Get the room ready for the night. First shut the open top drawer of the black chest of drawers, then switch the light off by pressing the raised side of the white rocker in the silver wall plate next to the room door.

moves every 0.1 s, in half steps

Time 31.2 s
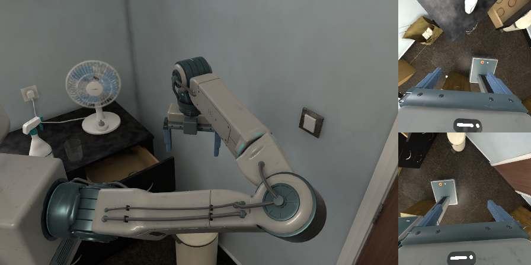C536 R496643423500600500599500488110e536606344 L305680488500600500599500488110e272568426

R500498497 L500498497
R500500497 L498500499
R500506497e500506500 L498506499e502508501
R500514497e498512499 L498514499e500516500
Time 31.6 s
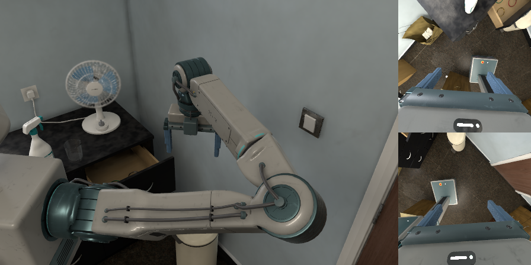C536 R496644423500600500599500488110e536607344 L305681488500600500599500488110e272568426

R497524498e497520498 L500524497e500526500
R497532498e498530499 L498532496e500534500
R497540498e500540500 L498542496e500542500
R500550497e505554504 L498550499e500550503
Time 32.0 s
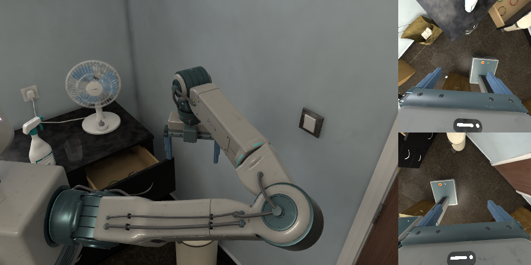C536 R496650423500600500599500488110e536612344 L305687488500600500599500488110e272574426

R500558497e509568507 L498558499e501556506
R500564497e514578511 L498562499e501558508
R500558497e508566506 L500558497e501556506
R500552497e502554501 L500552497e500552503
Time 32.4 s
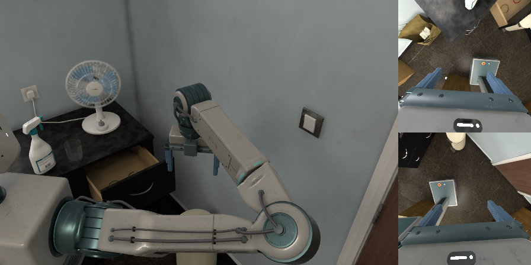C536 R496661423500600500599500488110e538625345 L305697488500600500599500488110e272584427

R500548497e498548499 L500548497e502550501
R498548496e498548499 L498548496e502552501
R498550496e500552500 L497550498e502552501
R500548497e497548498 L498550499e502552501
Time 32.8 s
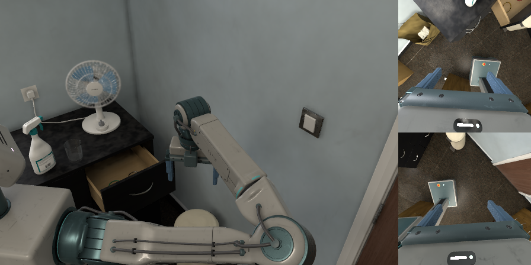C536 R496669423500600500599500488110e538633345 L305706488500600500599500488110e272592427

R500550497e498550499 L498552499e502554501
R498552499e500554500 L500554497e500554503
R498552499e502554501 L500552497e500552503
R500550497e500550500 L500550497e502550501
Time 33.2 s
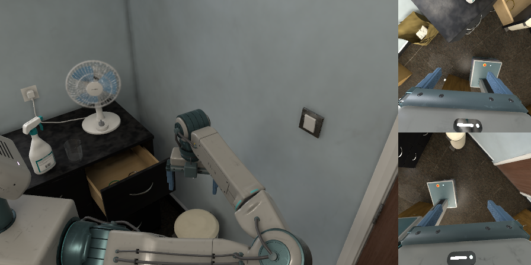C536 R496679423500600500599500488110e538643345 L305715488500600500599500488110e272601427

R500548497e497546498 L498548499e503552500
R500552497e498550499 L498550499e500554500
R498550496e497548498 L498550499e500554500
R497554498e502554501 L498552499e500554503
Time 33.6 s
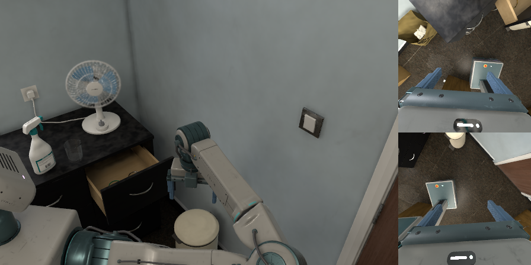C536 R496688423500600500599500488110e538651345 L305724488500600500599500488110e272611427

R500550497e500552500 L498552499e502552501
R498554499e503556502 L500554497e500554503
R500550497e500552500 L500552497e500552500
R500548497e497546498 L500548497e501552498
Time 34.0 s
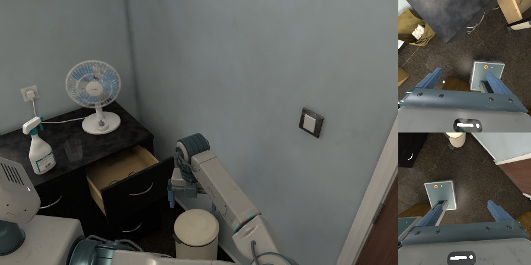C536 R496697423500600500599500488110e538661345 L305734488500600500599500488110e272620427

R500548497e497546498 L498548499e501552498
R500550497e498550499 L498550499e500554500
R498552499e498550499 L498552499e502554501
R498554499e502554501 L500554497e500554503
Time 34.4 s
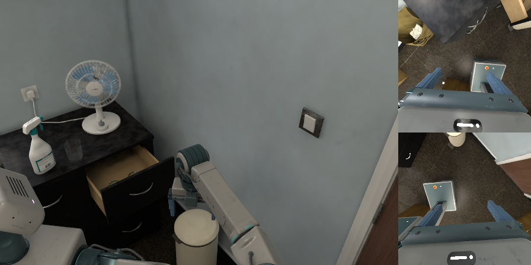C536 R496706423500600500599500488110e538670345 L305743488500600500599500488110e272629427

R498552499e500552500 L500552497e502552501
R500552497e502554501 L500552497e502552501
R500550497e498550499 L498550499e500554500
R500550497e498550499 L498550499e500554500
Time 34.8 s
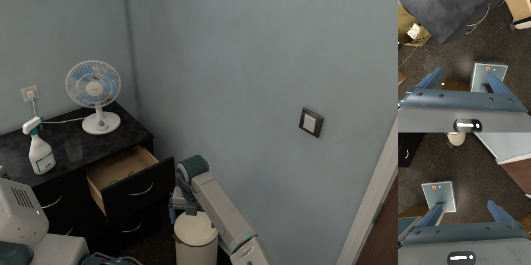C536 R496715423500600500599500488110e538679345 L305752488500600500599500488110e272638427

R500550497e498550499 L498550499e500554500
R498552499e498552499 L498552499e502554501
R498548499e495544496 L500548497e501552498
R498542499e489532491 L500542497e501550496
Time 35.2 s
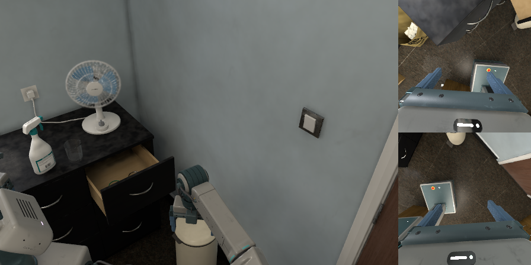C536 R496724423500600500599500488110e538687345 L305761488500600500599500488110e272647427

R500532497e486522489 L500534497e502542494
R498524496e491516493 L498524499e502532497
R498514496e495512496 L498514499e501518498
Re500506500
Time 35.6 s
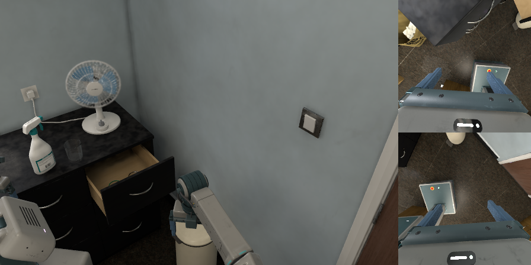C536 R496728423500600500599500488110e536691343 L305765488500600500599500488110e272653426

hold
hold
E501499
E516484
E544456
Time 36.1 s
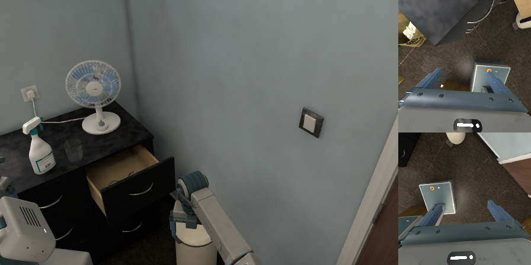C536 R496728423500600500599500488110e536691344 L305765488500600500599500488110e272653426

E574425
E592406
E590409
E566434
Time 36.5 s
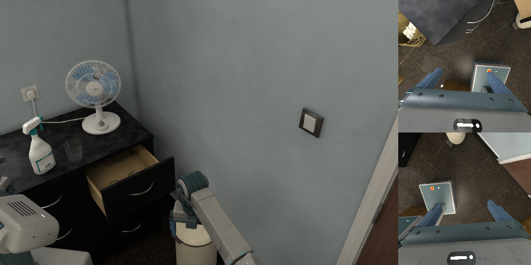C536 R496728423500600500599500488110e536691344 L305765488500600500599500488110e272653426

R499498498
hold
hold
hold
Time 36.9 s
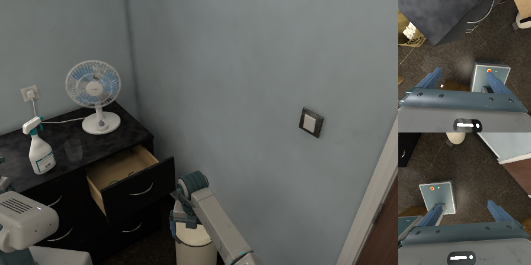C536 R496728423500600500599500488110e536691344 L305765488500600500599500488110e272653426

hold
hold
R494510511504502505500
R487524528510504511500
R477546555515506522500
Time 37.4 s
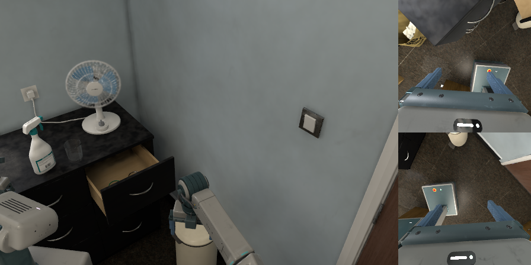C536 R495730426496600503599504486110e538694345 L305765488500600500599500488110e272653426

R471564575521508530486
R462574593523510535500e568696616
R455578603524510537473e549682614
R454574604521512535500e521662601
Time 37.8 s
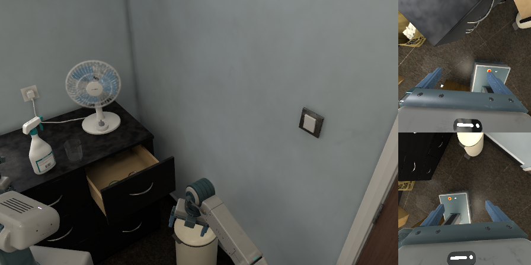C536 R489743442477596516595526483089e548722362 L306765488500600500599500488110e272653426

R449570599518512534469e504676607
R447564600517512532500e486700617
R446564602517512532486e463702619
R445564605517514532500
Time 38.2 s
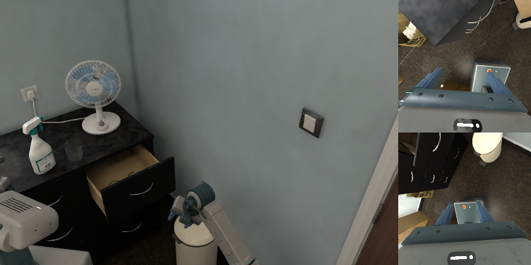C536 R480755459460588528587546480055e547753381 L305765488500600500599500488110e272653426

R442564607516516530487
R440562608514518531500
R438560609514518529486
R438560609512520530500
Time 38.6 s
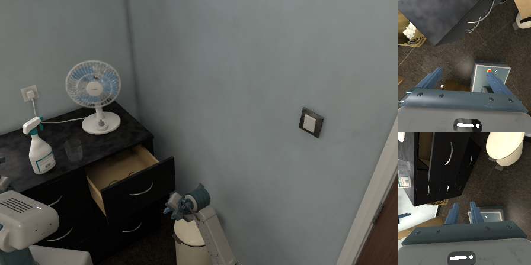C536 R470766478449576539575562476027e532783398 L305765488500600500599500488110e272653426

R436560609511520528486
R436560608510522526500
R436558608509522524487
R437558605507522523500
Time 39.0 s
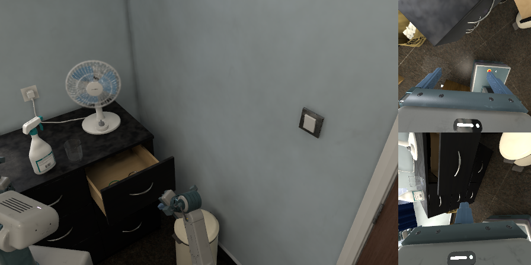C536 R461775494443567548562573472000e509805410 L305765488500600500599500488110e272653426

R437558605507522523500
R435558606506522522500
R435558606507522519500
R434558604506522517500
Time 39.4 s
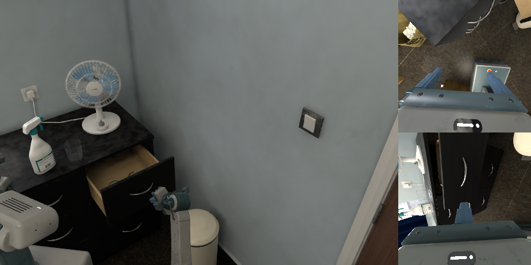C536 R448787515441556558546583467000e484817417 L305765488500600500599500488110e272653426

R434558604503522516500
R437556600502522514500
R439554597501522513500
R450544581502520510500
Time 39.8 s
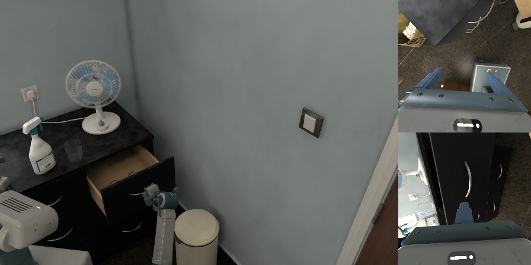C536 R436797532444550566534586463000e462821422 L305765488500600500599500488110e272653426

R461534563503516507500
R478518537
R492508517
hold
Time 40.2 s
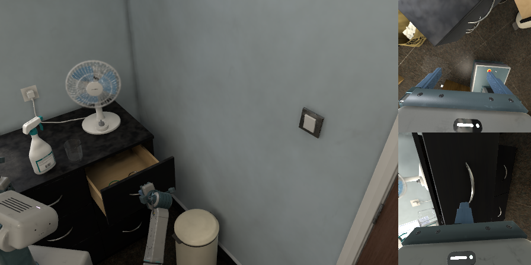C536 R432800539446548569530588462000e452821425 L305765488500600500599500488110e272653426

R504498498500502500500
hold
R502498499
R497498504
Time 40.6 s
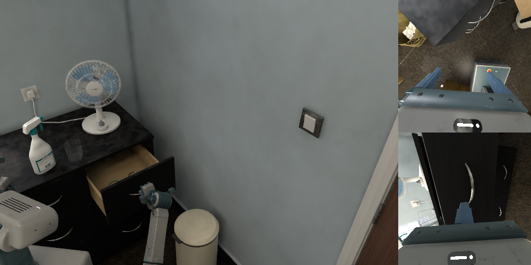C536 R432800539447548570530588462000e452821424 L305765488500600500599500488110e272653426

R487498515
R475496527
R464496537
R459496539
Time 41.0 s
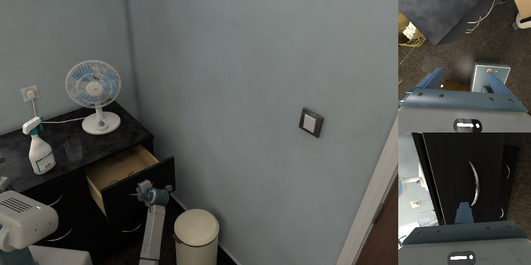C536 R428800544447548569529588462000e448819427 L305765488500600500599500488110e272653426

R460496537
R465496534
R470496534
R468496539
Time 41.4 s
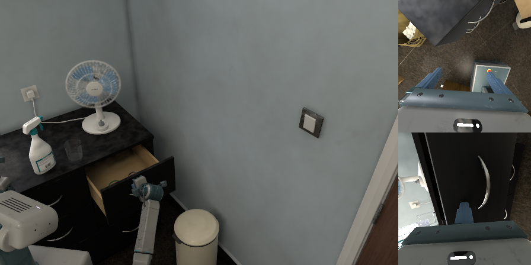C536 R422800550447548569530588462000e442816432 L305765488500600500599500488110e272653426

R462496546
R453496560
R442496574
R435496583
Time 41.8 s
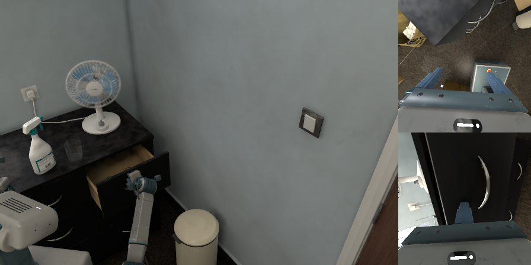C536 R415800559447549569530587462000e437811439 L305765488500600500599500488110e272653426

R431496588
R431498588
R433498587
R438498580
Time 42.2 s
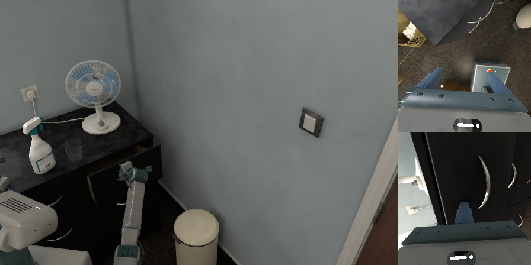C536 R401800576447548569530587462000e431800450 L305765488500600500599500488110e272653426

R448498569
R459498554
R470498540
R479498530
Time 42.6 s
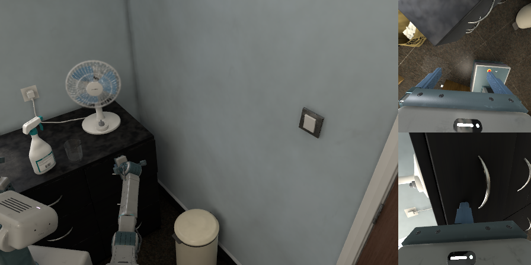C536 R395800585447548569530587462000e429789458 L305765488500600500599500488110e272653426

R484498523
R486498518
R491498513501500502500
R492498511
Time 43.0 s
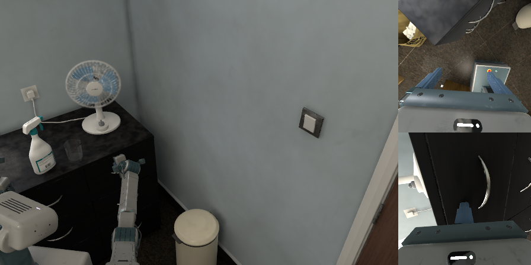C536 R393800587446548569530587462000e429785460 L305765488500600500599500488110e272653426

R493498512
R491498513
hold
hold
hold
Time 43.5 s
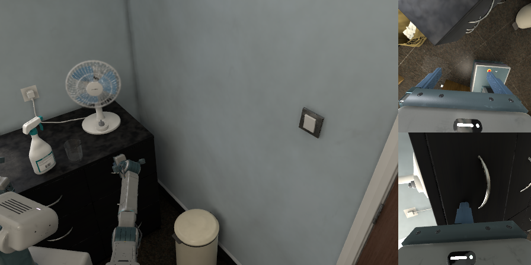C536 R393800587446549569530587462000e429785461 L305765488500600500599500488110e272653426

R508486507
R528474502502504504500
R560452492504508503500
R588434476504512503500
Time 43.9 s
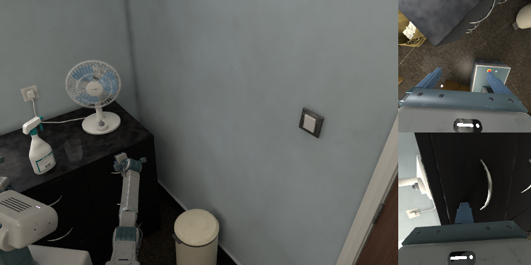C536 R396797588447548570529588462000e431786460 L304765489500600500599500488110e272653426

R607428459504514503500 L504494494
R611422454504514503500
R616424455503516501500 L501496497
R614424455503516501500
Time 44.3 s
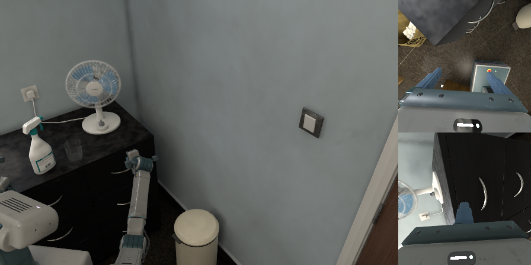C536 R414785582453546575524589461000e438793456 L305765488500600500599500488110e272653425

R611422454503516501500
R613422454502516499500
R612420452504516498500 L501498497
R612420452504518498500
